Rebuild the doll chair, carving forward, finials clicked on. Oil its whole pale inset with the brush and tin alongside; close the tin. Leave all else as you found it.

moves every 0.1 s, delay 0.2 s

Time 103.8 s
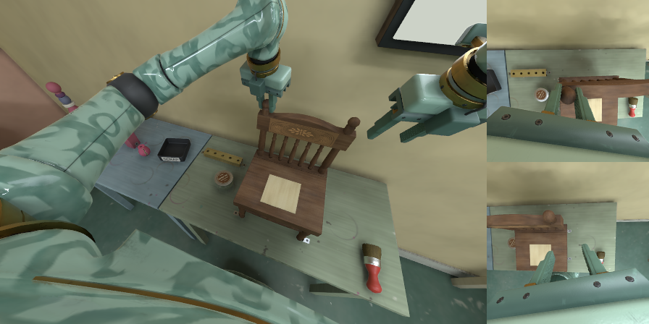C552 R572555310506594534599500484053e621528247 L515567354518595526582499443025e440545328 E521552

L500501499500500501528
L500501500500500500500
L500501500
L499499499
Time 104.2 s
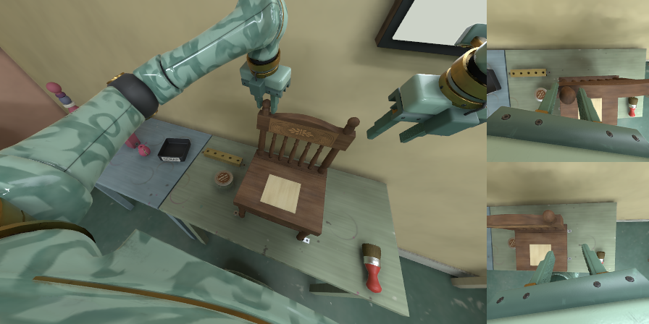C552 R572556310506594534599500484053e620528247 L515568354518595525582499443053e440545327 E521552

L498492497
L497484496
L496474494
L495465494
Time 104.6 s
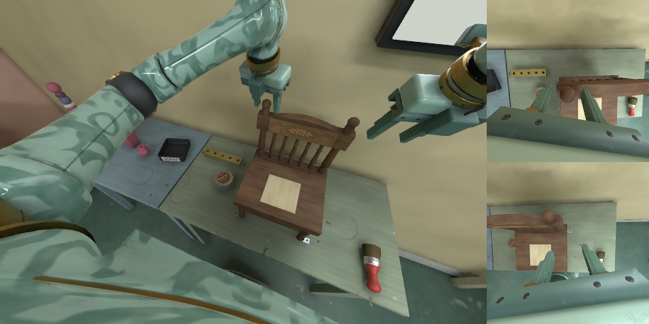C552 R572556310506594534599500484053e620528247 L514565353518595526582499443053e439543328 E521552

L497460496
L499462498
L500470499
L500478500
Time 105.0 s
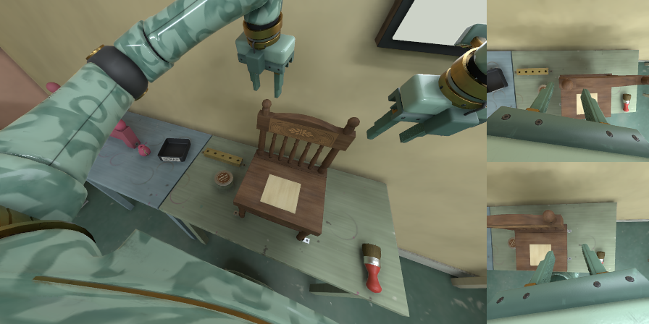C552 R572556310506594534599500484053e620528247 L513549352519595526582499443053e439531328 E521552

L499488500
hold
hold
hold
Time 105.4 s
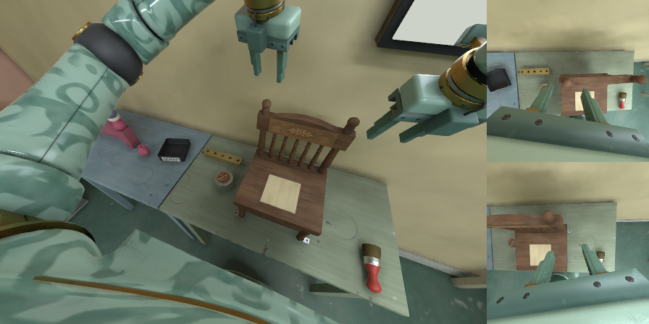C552 R572556310506594534599500484053e620528247 L513543352519595525582499443053e440526327 E521552

B499502500
B498508499
B496516498
B494525497
B492533496
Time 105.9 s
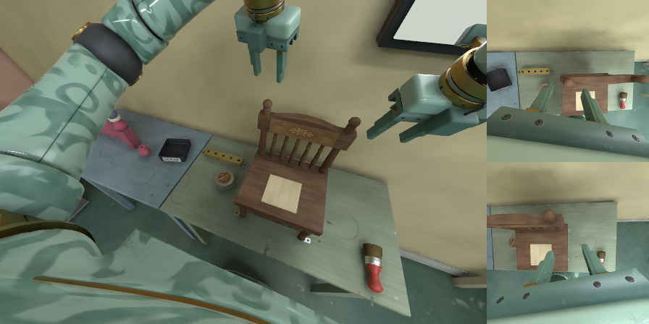C552 R572556310505594534599500484053e620528247 L513543352518595526582499443053e439526328 E521552

B490540495
B489545495
B488548495
B487550494
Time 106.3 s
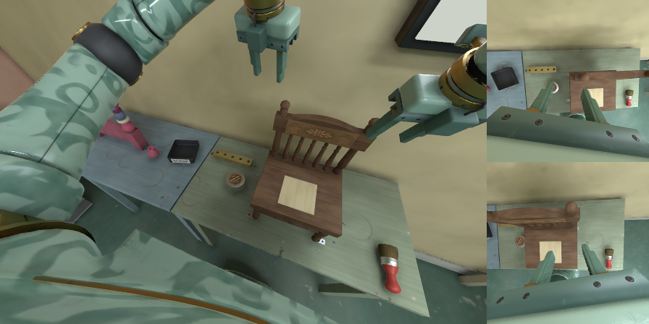C552 R572556310505594534599500484053e620528247 L513543352518595526582499443053e440526327 E521552

B487551494
B487551494
B488548494
B489544495
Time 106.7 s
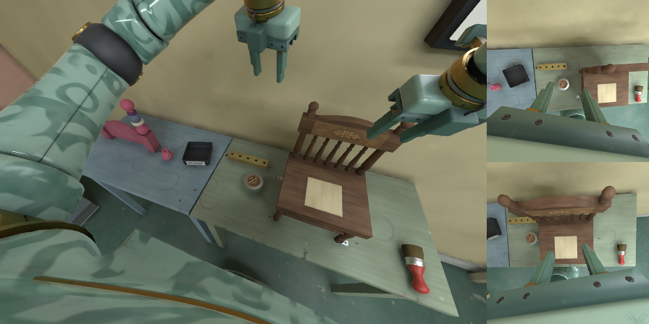C552 R572556310506594534599500484053e620528247 L513543352519595526582499443053e440526327 E521552

B491538496
B492532496
B494524497
B496516498
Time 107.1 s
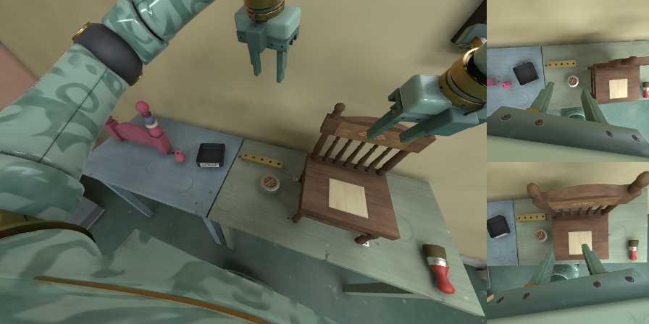C552 R572556310506594534599500484053e621528247 L513543352519595525582499443053e440526327 E521552

hold
hold
hold
hold
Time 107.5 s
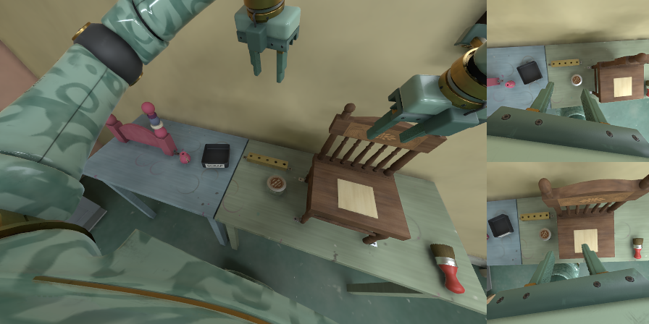C552 R572556310506594534599500484053e621528247 L513543352519595525582499443053e440526327 E521552

hold
E499500
E485499
E458498
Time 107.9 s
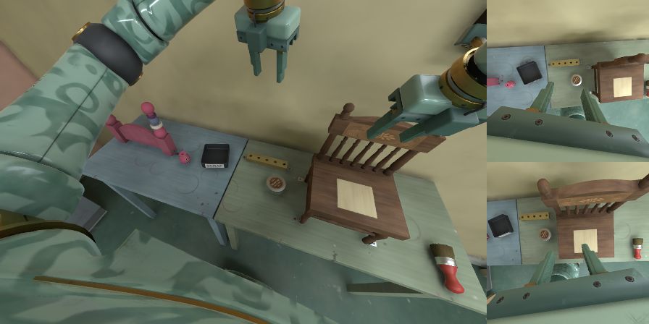C552 R572556310506594534599500484053e621528247 L513543352519595525582499443053e440526327 E521552

E423497
E392496
E372495
E366495
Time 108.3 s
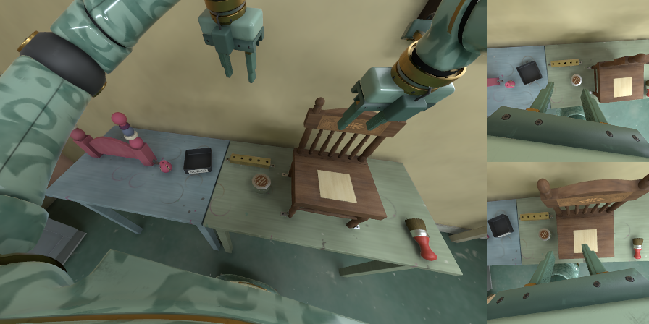C551 R548556326497594534600500510053e612528278 L481544351511595529594499466053e417526309 E506551

E377495
E402496
E439498
hold
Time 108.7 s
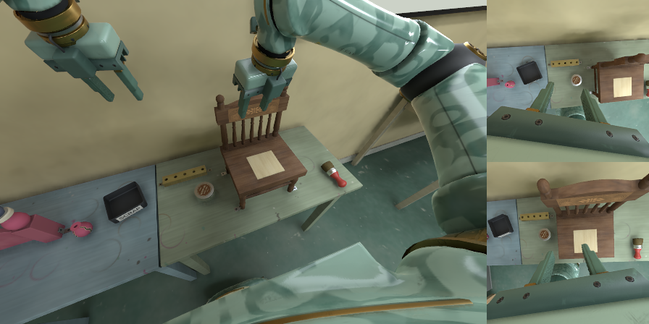C550 R492556338480594528581500559053e571529329 L421544325495595531598499519053e387527256 E476550

hold
hold
hold
hold
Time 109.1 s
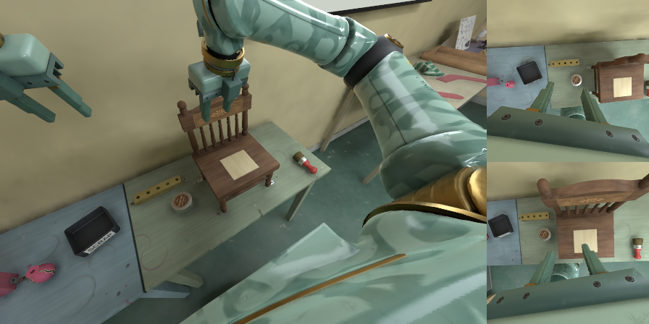C550 R480556337477594525574500567053e560529336 L411544317492595530596499529053e385527244 E469550

hold
R500509499500499500540 L503510500499500500540
R499521499501498501540 L506522501498500499540
R498534500501496502540 L509536502496499499540
R497544500502495502518 L511545503495499498512
R497550500502495502500 L514551504495499498500
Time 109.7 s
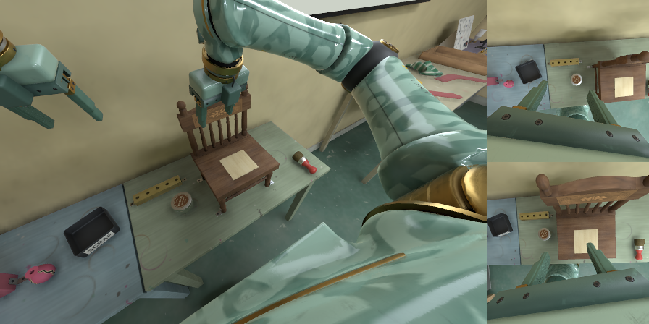C550 R480562337476594526573500569095e561535336 L412550317492596528596499529093e385532246 E469550

R497552499502495503500 L515553504495499498500
R497551499502495503500 L515554503495499498500
R498547499502495503500 L515553503495499498500e512536507
R498537499502496502500 L514553504495499498500
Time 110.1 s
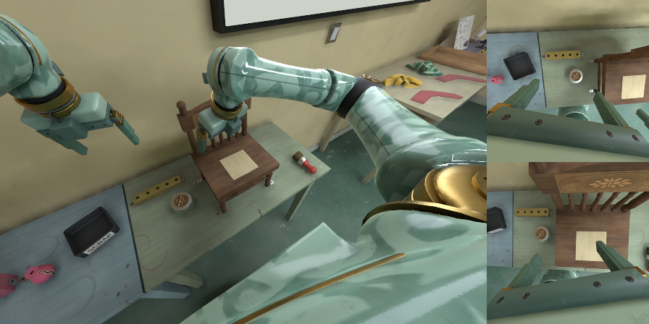C550 R479584337471592526567500574104e564553334 L418573319494598520595499531104e388545249 E469550

R499526500 L515554504495499499500
R499514500501499501500 L514553504495499499500
L514553504495499498500
L514553503495499498500
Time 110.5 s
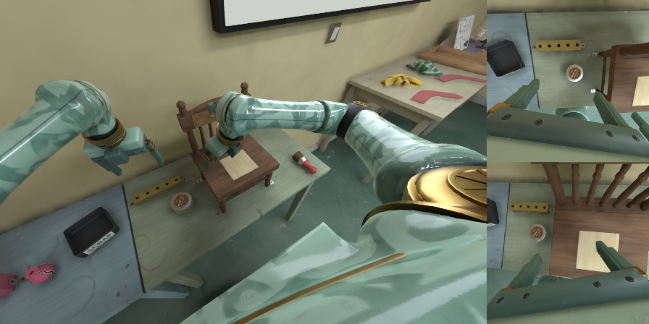C550 R478599337468591527564500577104e566561331 L424596321496599512594499533104e395559252 E469550

L513553503495499498500
L512552503495499499500
L511549503496499499500
L508539502497499499500
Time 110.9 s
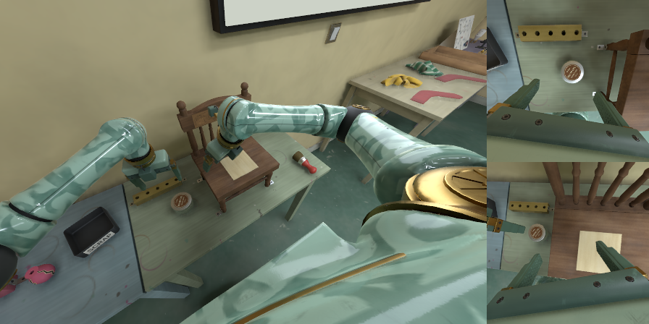C550 R478599337467591527564500577104e566561331 L429619323499600504594500534104e404570254 E469550

L504529501
L502522501500500500500
L501518501
L501510500
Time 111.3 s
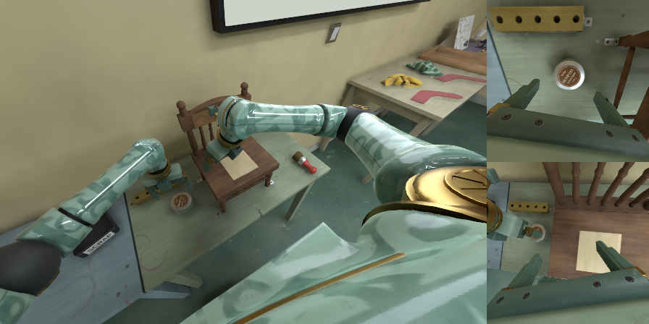C550 R478599337467591527564500577104e566561331 L432636323500600499594500535104e411576255 E469550

hold
hold
hold
hold
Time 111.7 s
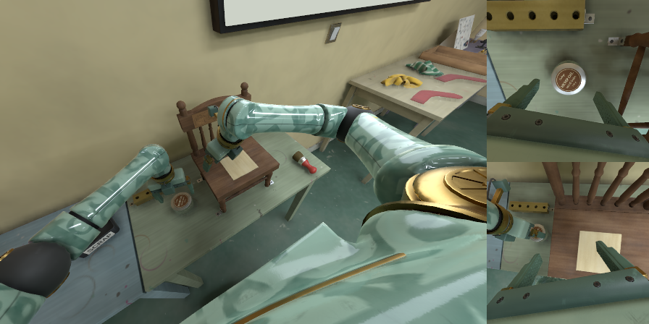C550 R478599337467591527564500577104e566561331 L432639324500600499594500535104e412577255 E469550

L499508501
L499517501
L500523500
L501524500
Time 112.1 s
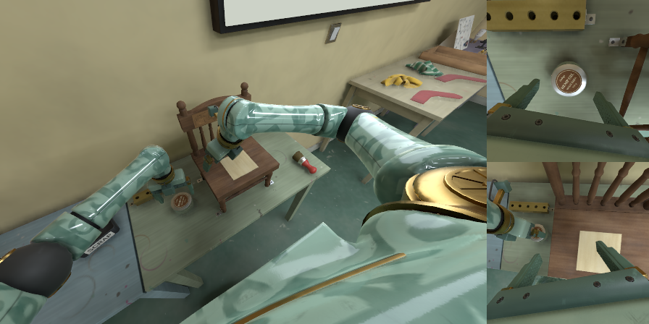C550 R478599337467591527564500577104e566561331 L432643324500600499594500535104e414578255 E469550

L501523500
L500520500
L500512500
L500503500
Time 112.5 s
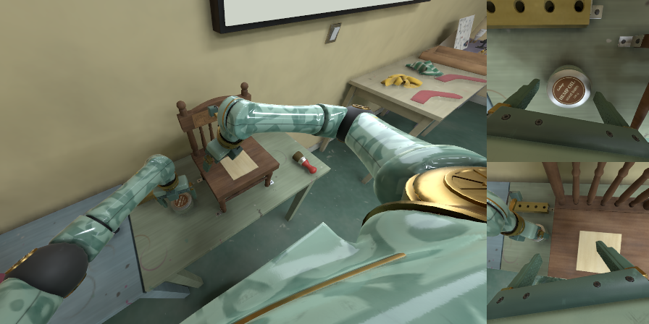C550 R478599337467591527564500577104e566561331 L432653324500600499594500535104e418581256 E469550

hold
hold
hold
L500499499500500500460
L500499499500500500460
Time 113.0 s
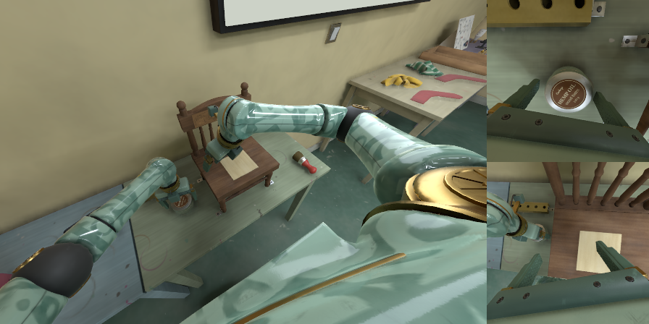C550 R478599337467591527564500577104e566561331 L432654324500600499594500535104e419581256 E469550

L500500499500500500460
L500500500500500500490
L500500500500500500490
L500500500500500500490
hold
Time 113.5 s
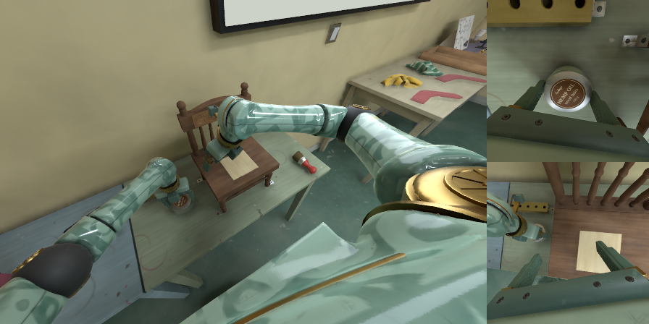C550 R478599337467591527564500577104e566561331 L432654324500600499594500535084e419581256 E469550

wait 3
R493501492502500503500 L500492500
R484504484505500506500 L500484499499500499500
R475507474508500509500 L499475496497500496500
R469510467510500512500 L498469491495500493500
R466512462511500514500 L498466485492500490500
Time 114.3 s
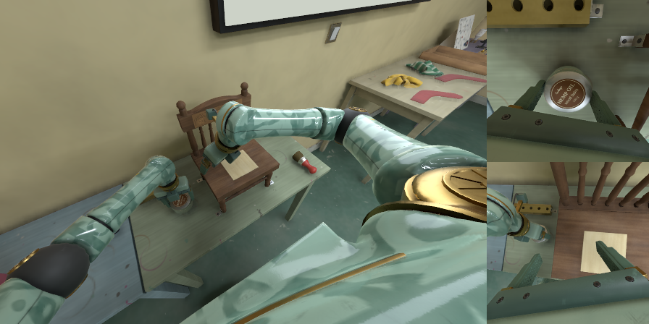C550 R473600333462587531564500577104e562566330 L432649324501600498594500535084e416580255 E469550

R467515460511501514500 L496466480490500488500
R469519461512501515500 L495467478490500488500
R470523462512500515500 L496470479491500489500
R473528465512500515500 L497476484492500492500
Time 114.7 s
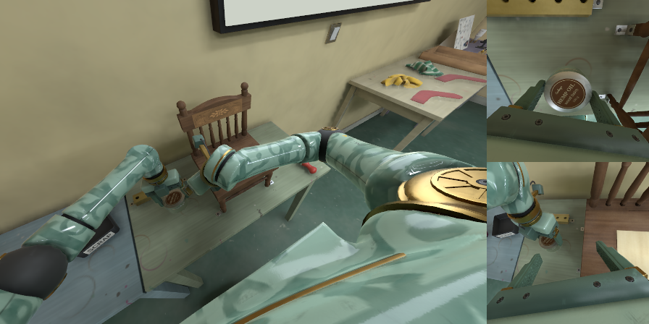C550 R459607317447572545564500576104e550581323 L431636317516598487593490536084e408576253 E469550

R476533470512500515500 L498483489494500494500
R481534478511500513500 L499490494
R484530487509499510500
R486522498505499506500
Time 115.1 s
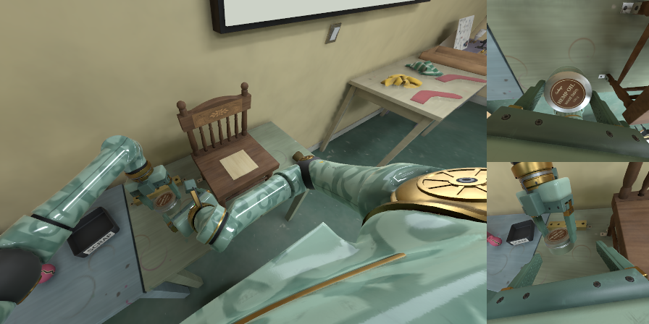C550 R448620303434551556565500576104e543594312 L430627311526594478591483537084e404573251 E469550

R488515507502500503500
R492508507
hold
hold
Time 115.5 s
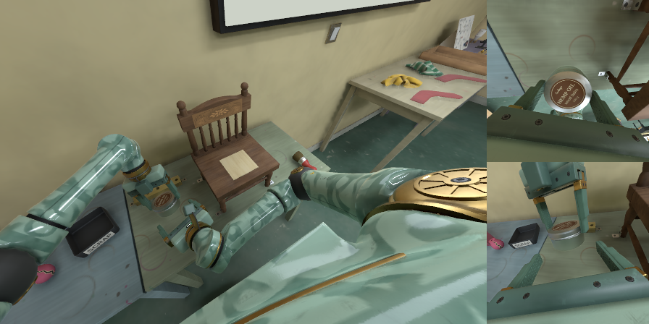C550 R442628303431541559565500576104e540595309 L430627311527594478591483537084e404573251 E469550

R501499501
hold
hold
hold
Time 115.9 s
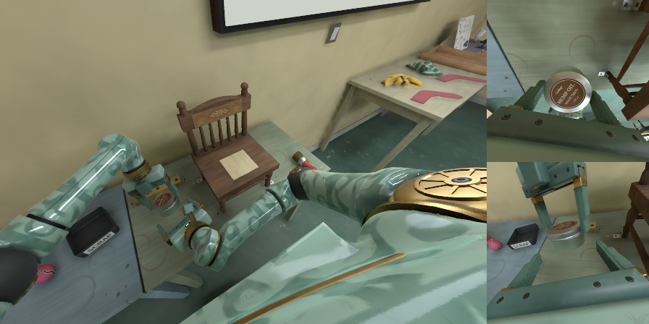C550 R442628304430542559565500576104e540595310 L430627311527594478591483537084e404573252 E469550

R494503505
R487506510
R483508514
R482509515
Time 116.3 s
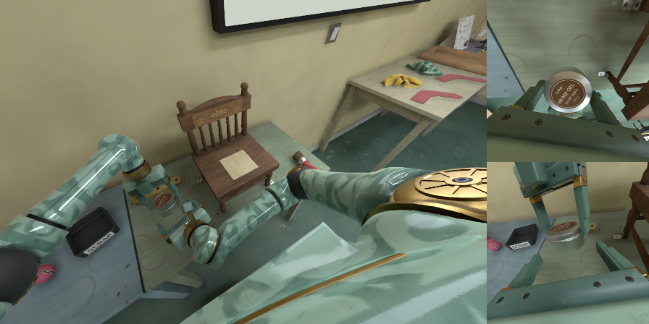C550 R439629306431542559565500576104e538594310 L430627311527594478591483537084e403573252 E469550

R482509514
R485507512
R492504507
hold
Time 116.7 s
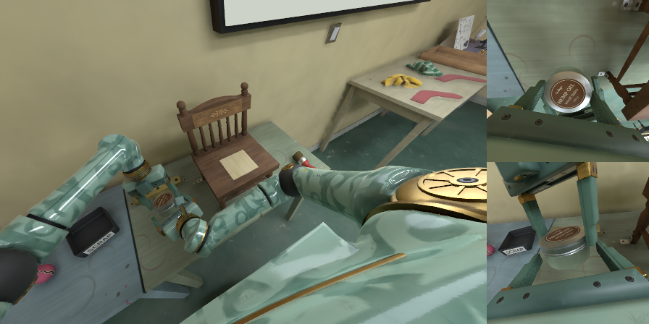C550 R431633312431542559565500576104e532593310 L430627311527594478591483537084e404573251 E469550

hold
R500499499500500499460
R500499499500500499460
R500499500500500500460
